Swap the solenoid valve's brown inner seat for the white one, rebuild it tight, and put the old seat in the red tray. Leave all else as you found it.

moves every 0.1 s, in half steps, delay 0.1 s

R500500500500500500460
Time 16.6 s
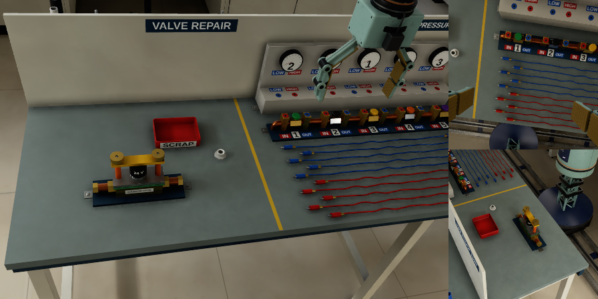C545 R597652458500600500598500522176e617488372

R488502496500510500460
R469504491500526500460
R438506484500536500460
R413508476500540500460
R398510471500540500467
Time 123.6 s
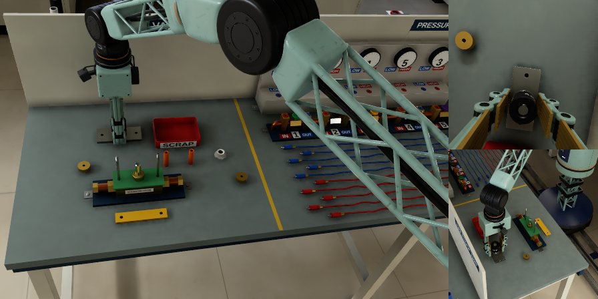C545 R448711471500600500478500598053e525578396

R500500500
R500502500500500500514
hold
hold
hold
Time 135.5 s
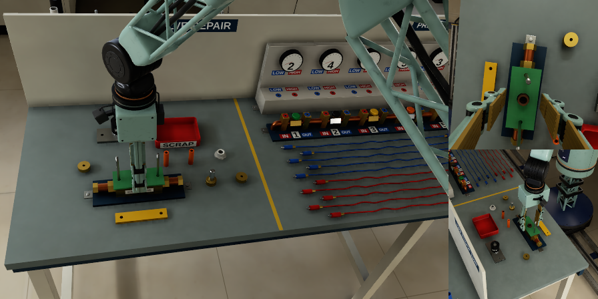C545 R469700423500600500478500598064e533531371

R500500500500500500490
R500500500500500500490
R500498500500500500490
R500482500
R500464500
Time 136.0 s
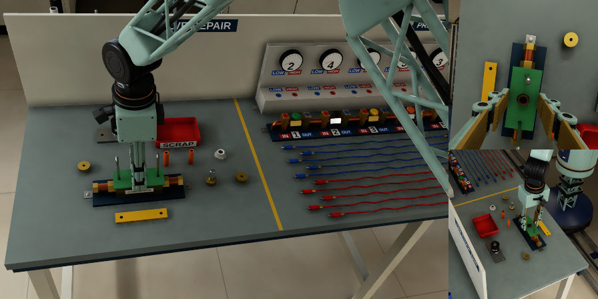C545 R469700423500600500478500598057e533531371

R502444499
R500436500
R500428500
R501430502
R501440502
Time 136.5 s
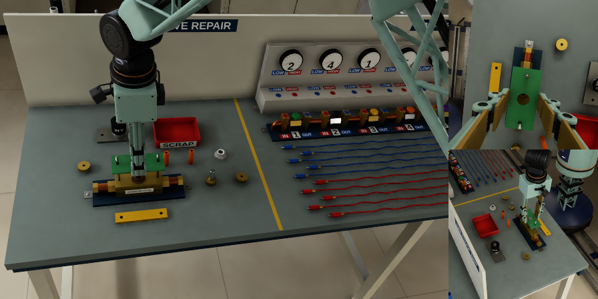C545 R469684422500600501478499598057e538523367

R500456500
R500476500
hold
hold
hold
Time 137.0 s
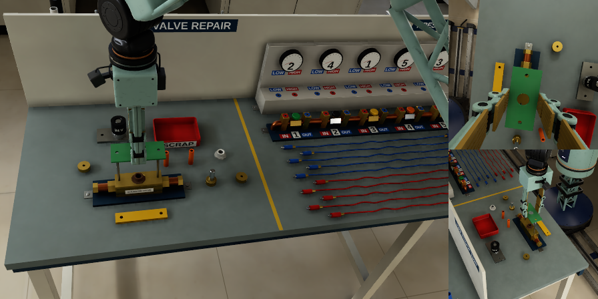C545 R469676423500600500478500598057e541519364

R493490519
R482486539
R473512563
R466548575
R468582574
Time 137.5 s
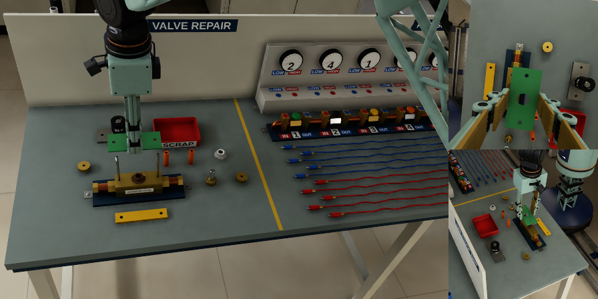C545 R465676432501600499479501598057e540523368

R472596562502500503500
R478606549
R484608535
R489598521
R493582511
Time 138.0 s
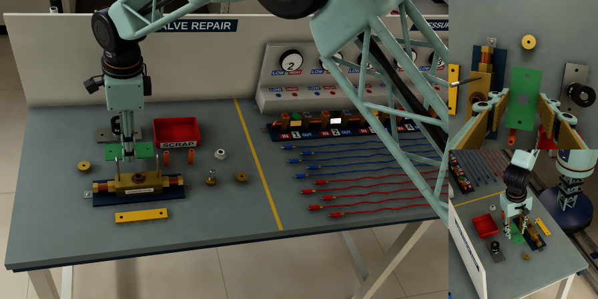C545 R459702445501600498479502598057e531546382

R498554504
R500532500
hold
hold
R500502500
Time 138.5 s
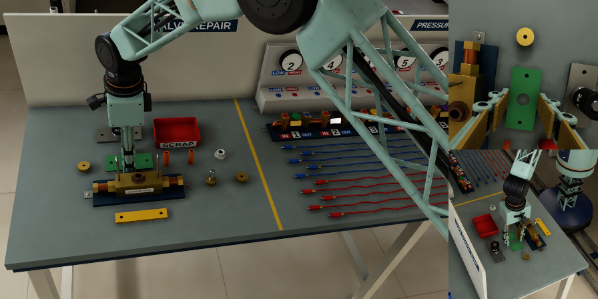C545 R459712446500600500479500598057e528553385

hold
R500502500500500500515
hold
hold
hold
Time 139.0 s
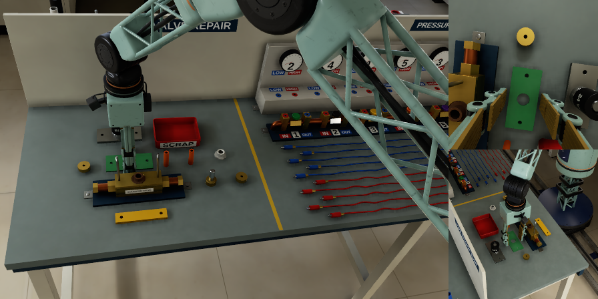C545 R459712446500600500479500598072e528554385

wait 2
R500482500
R500458496500500500466
R506430482
R515416467
R526418447
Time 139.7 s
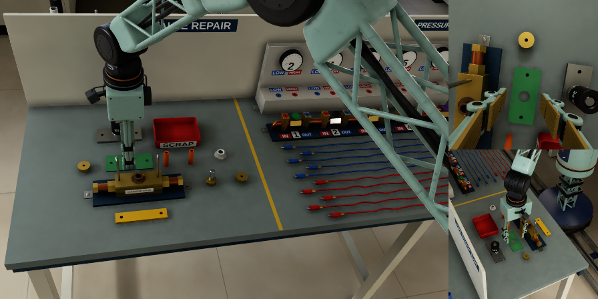C545 R459704444500600500479500598063e530548382

R532434429
R536470417
R535502420
R527530441
R515544467
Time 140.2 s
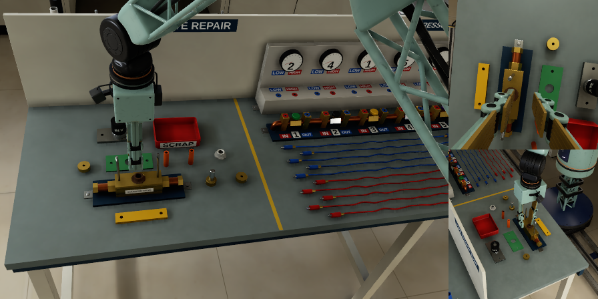C545 R467692427499600501479498598038e536528370

R505540490
R501526497
R500510500
hold
hold
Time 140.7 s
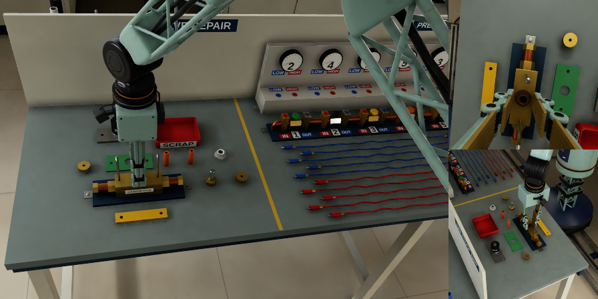C545 R469699423500600500478500598038e534531370

R500500500500500500462
hold
hold
hold
hold
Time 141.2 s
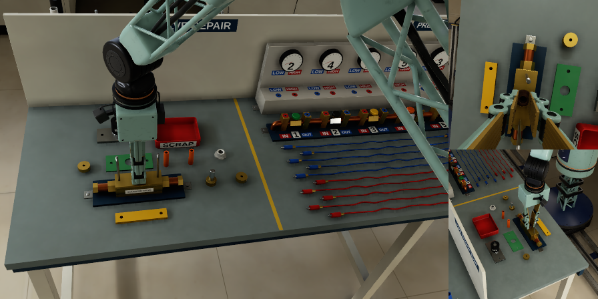C545 R469699423500600500478500598021e534531370

hold
R500498500
R501480502
R502456508
R511434526
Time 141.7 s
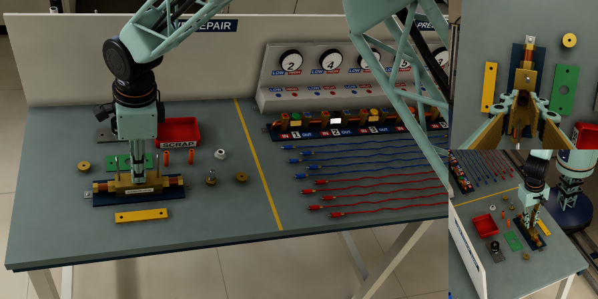C545 R469697423500600500478500598020e534530370

R519430550
R528456577
R532490595
R535524603
R536534602
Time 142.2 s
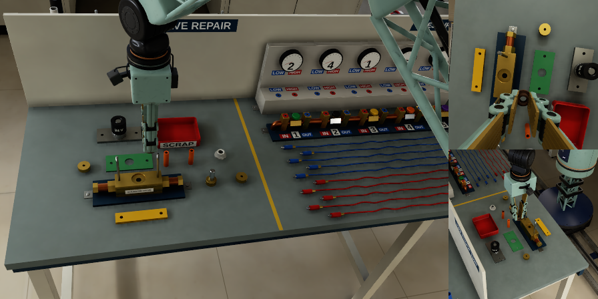C545 R475686440500600499478501598020e542527375

R537538599
R537540599
R537538599
R533534597
R528524581
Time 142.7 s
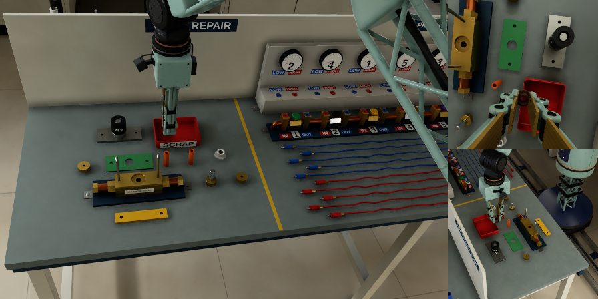C545 R485695466500600498478502598020e546540392

R521512557
R512502530
hold
hold
hold
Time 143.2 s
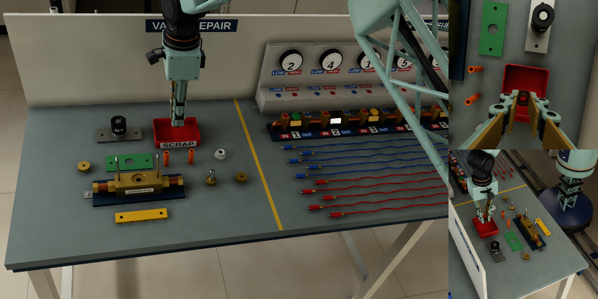C545 R488698476500600500479500598020e549547400

R500520500
R500540500
R500554500
R500548500
R501532502
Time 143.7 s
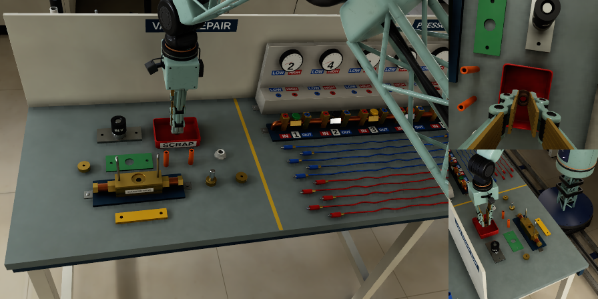C545 R488706476500600500478501598020e547551401

R500520500
R500506500
hold
hold
R500502500500500500512
hold
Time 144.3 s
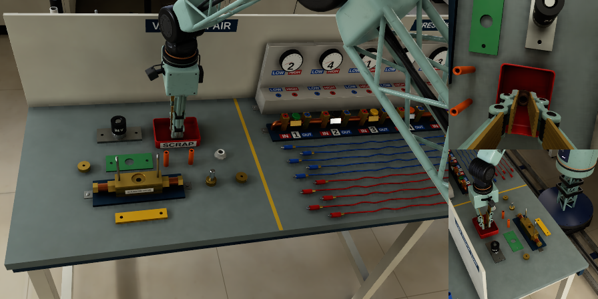C545 R488709476500600500479500598020e547553402

hold
hold
hold
hold
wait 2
R502478499
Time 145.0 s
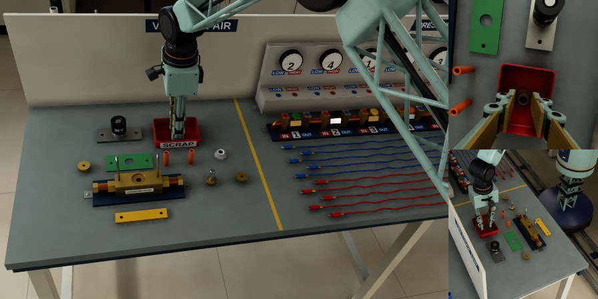C545 R488709476500600500478500598032e547553402

R508454498500500500510
R531436486
R558444472
R581470460
R594500454
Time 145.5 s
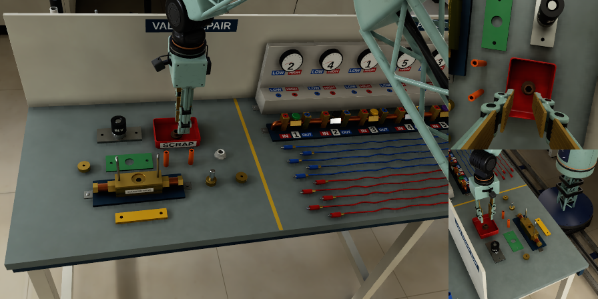C545 R495699473500600501478499598043e552542398

R597528452
R594534454
R578530462
R554522474
R528512485
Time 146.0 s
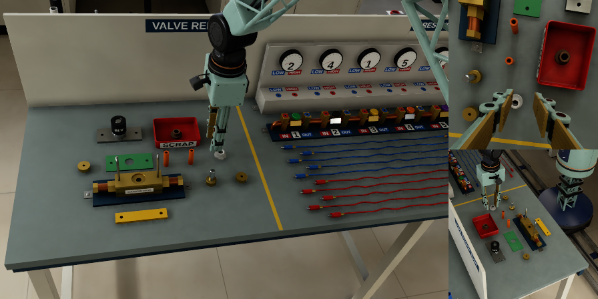C545 R518703462499600501478498598042e563530396

hold
hold
hold
R500516500
R502528499
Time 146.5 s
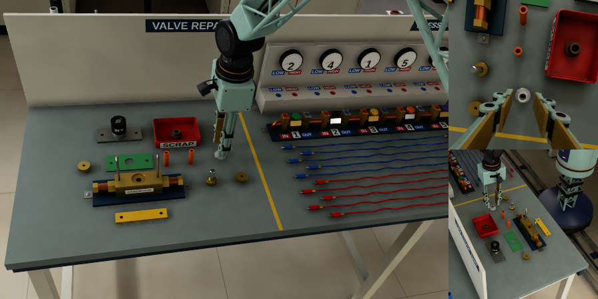C545 R521705460500600500478500598042e564530397

R502530499
R502518499
R500508500
hold
hold
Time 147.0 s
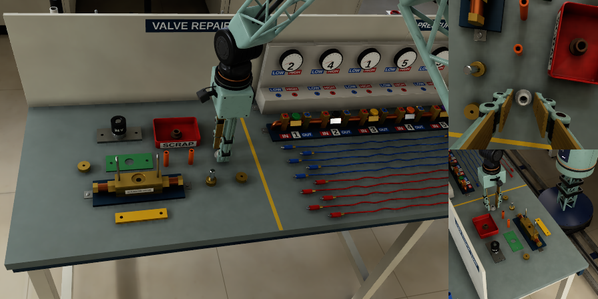C545 R522710460500600500478500598042e562533399

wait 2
R500500500500500500460
R500500500500500500460
R500500500500500500460
hold
R500500500500500500469
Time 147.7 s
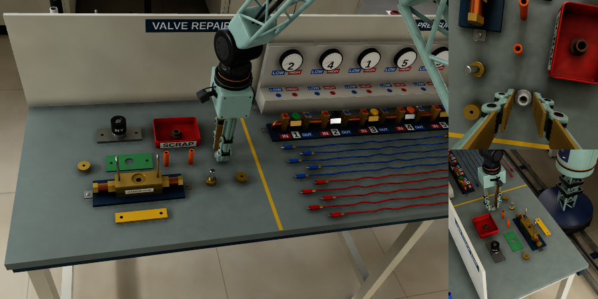C545 R522710460500600500478500598031e562533399

hold
hold
hold
R500488500
R500468500
R495438496
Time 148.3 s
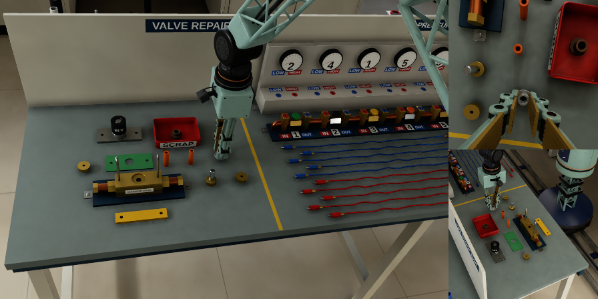C545 R522710460500600500478500598020e563533399

R487412489
R470402478
R455404469
R440418459
R431428453
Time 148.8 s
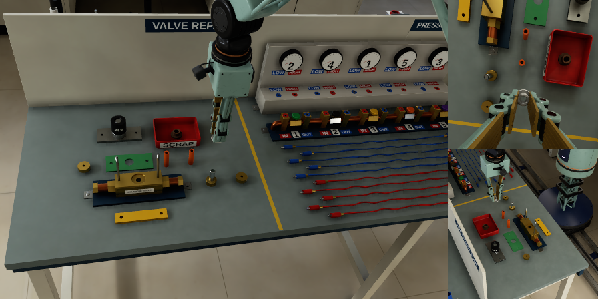C545 R516689456500600501479499598020e565520388

R424438448
R419448444
R414458440
R413470438
R412484436
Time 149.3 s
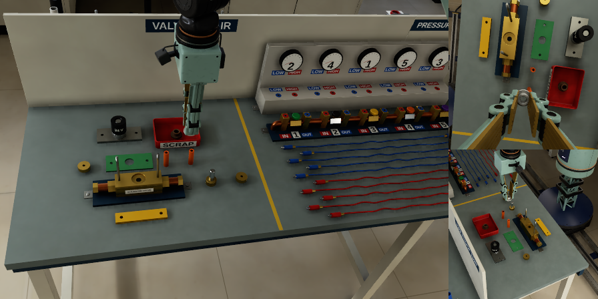C545 R496673442501600501479499598020e557513374

R409498436
R414522440
R423546446
R442574458
R465594477
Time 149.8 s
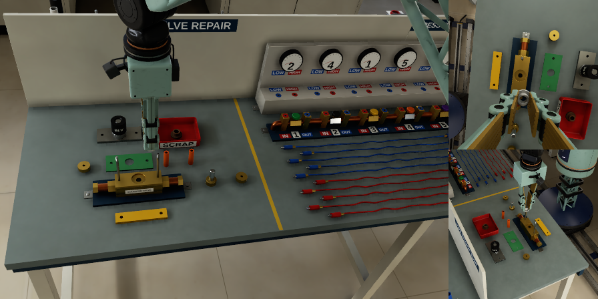C545 R474675426502600500479500598020e544518366

R486596492
R497578499
R503546501
R504518502
hold
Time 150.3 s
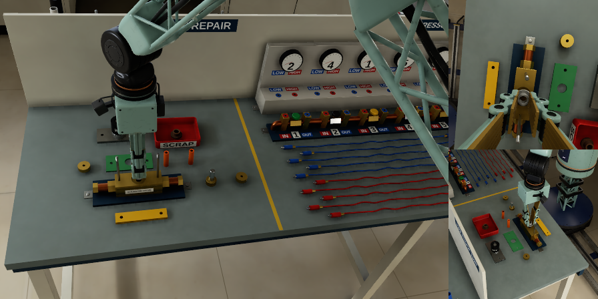C545 R469695423501600500478500598020e535529370

hold
R500502500
hold
hold
hold
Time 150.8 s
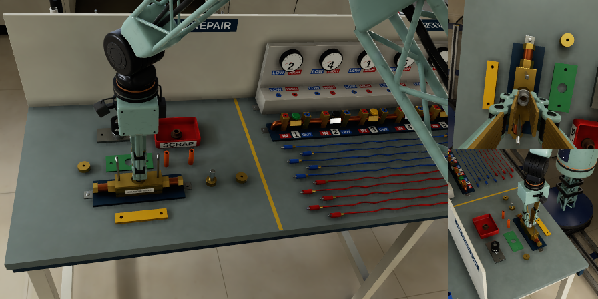C545 R469696423500600500478500598020e535529370

hold
R497506499
R495512496
R496518498
R499518498
R500514500
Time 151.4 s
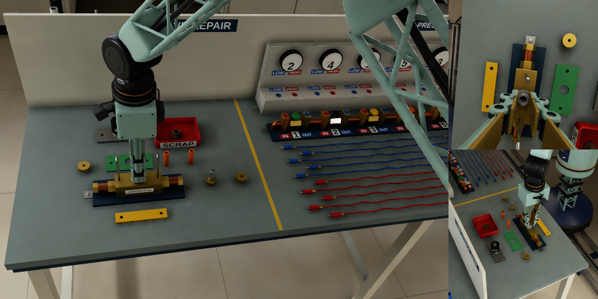C545 R469698423500600500478500598020e534530370

R502510499
hold
hold
R500504500500500500522
hold
hold
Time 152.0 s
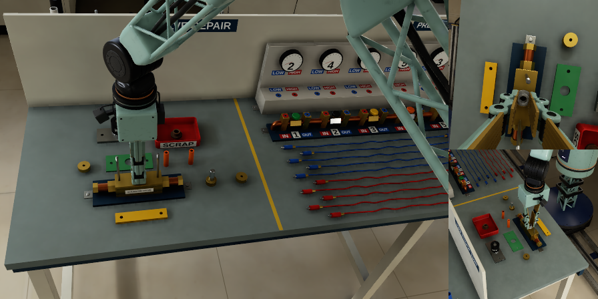C545 R469700423500600500478500598020e534531371

hold
hold
hold
R500500500
hold
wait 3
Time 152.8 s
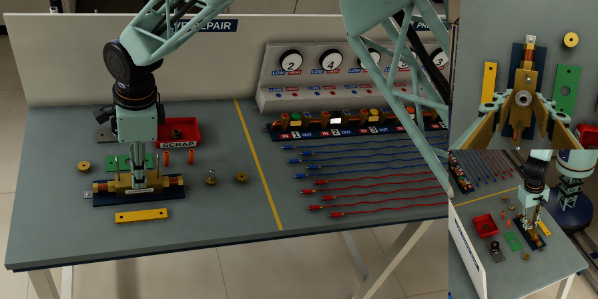C545 R469700422500600500478500598042e534531371

hold
R500498500
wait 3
R499484503
R496466509500500500530
R486454532
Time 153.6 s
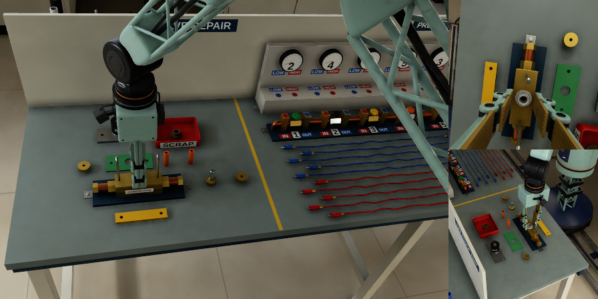C545 R469699423500600500478500598042e534531370

R476462557
R470490577
R466520582
R466554575
R474570561
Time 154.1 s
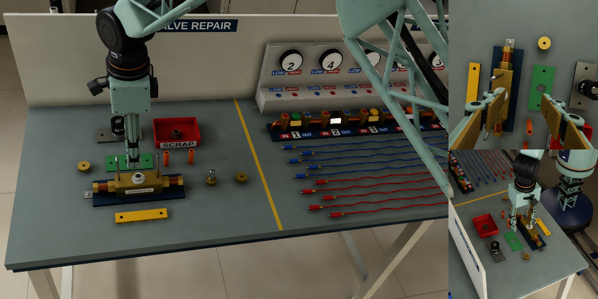C545 R463693437501600499478501598072e534537377

R483566538
R493550519
R498526504
R498510501504502502500
hold
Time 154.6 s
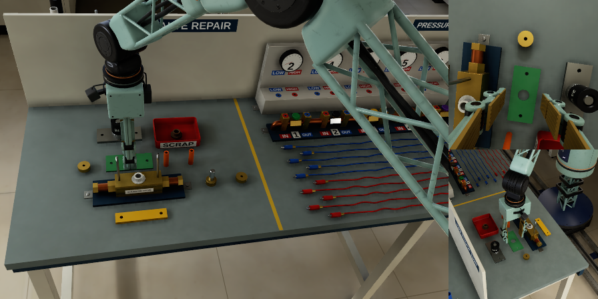C545 R459706446501600499478501598072e529551384

hold
R500516500
R500528500
R500532500
R500520500
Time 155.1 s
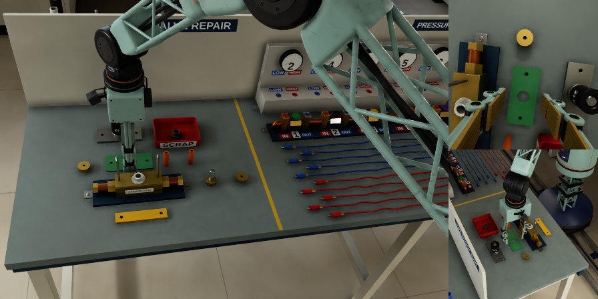C545 R459709446500600500479500598072e528552384

R500508500
hold
hold
R500500500500500500460
R500500500500500500460
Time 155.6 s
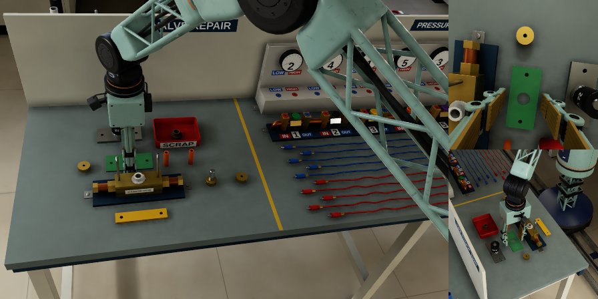C545 R459712446500600500479500598072e528553385

R500500500500500500490
R500502500500500500460
R498502501500500500460
R498502501500500500490
R500502500500500500490
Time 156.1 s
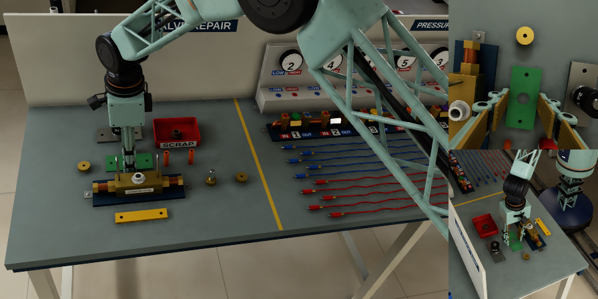C545 R459712446500600500479500598057e528553385

R500502500500500500490
R500492500500500500490
R500476500
R501448497
R503420493
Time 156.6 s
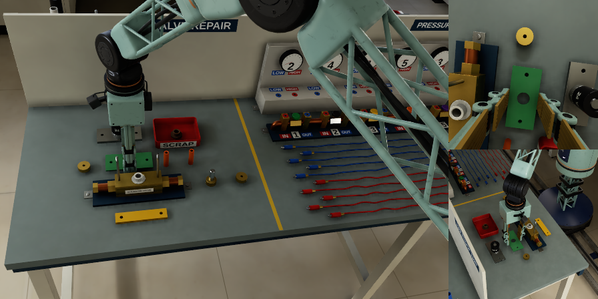C545 R459710446500600500479500598057e528552384

R507404484
R510400475
R516408465
R521416454
R527428441
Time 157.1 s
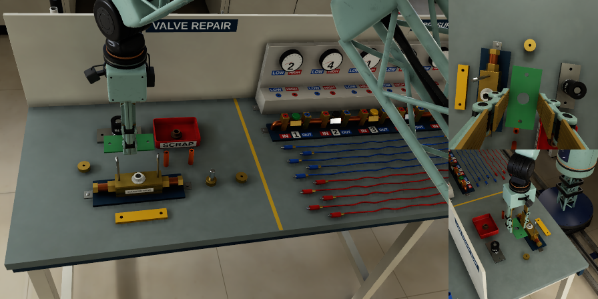C545 R461687441499600501479499598057e535535377

R533446428498498497500
R535468430
R527490444
R516504465
R507506484
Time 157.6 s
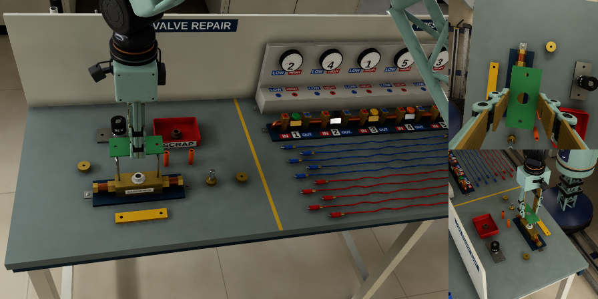C545 R469675425499600502478498598057e542518365

hold
hold
hold
hold
R499506498
